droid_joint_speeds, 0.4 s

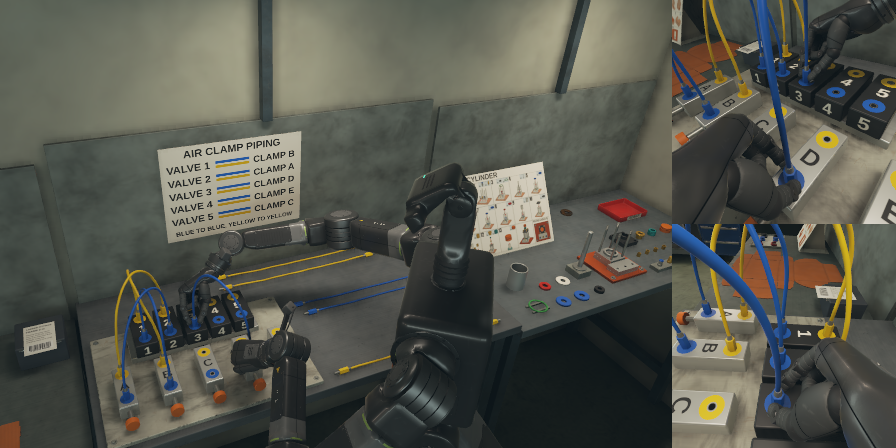R joints 72 32 -78 58 112 -48 -5, 617 -123 89, -22 50 -84, 91 42 1, 4, tips 16 35 124, 17 61 126, 7 46 63, -11 44 56, -22 42 51. L joints 37 19 -61 116 7 -79 89, 433 -51 67, 13 -50 -86, -98 -16 -6, 4, tips 17 -34 124, 16 -60 126, 7 -45 62, -10 -43 55, -22 -42 50. Torso joints 337. Base. Camera 23 938 1110, 18 -84 -52, -97 -24 5

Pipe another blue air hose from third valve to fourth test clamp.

[0.06, 0.06, 0.07, -0.11, 0.07, -0.17, -0.12, 0.85, -0.003, -0.019, 0.000, -0.005, 0.021, -0.002, 0.000, -0.001, 0.012, 0.000, -0.002, 0.012, 0.000, -0.002, 0.006, 0.07, 0.16, 0.12, 0.21, 0.30, -0.16, -0.02, 0.84, -0.004, 0.021, 0.001, -0.003, -0.022, -0.002, 0.000, 0.000, 0.009, 0.000, 0.004, 0.011, -0.002, 0.001, 0.005, 0.002, 0.000, 0.000, 0.000]
